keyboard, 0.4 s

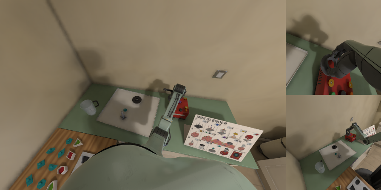R 287 705 579, -2 100 1, 46 0 89, 47, tips 20 23 149, 31 90 150, 8 90 150, -14 51 68. Base. Head -29 49. Camera 893, 0 76 65, 100 0 0

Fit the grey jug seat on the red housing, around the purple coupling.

> d68 r1 s18 e3 x15
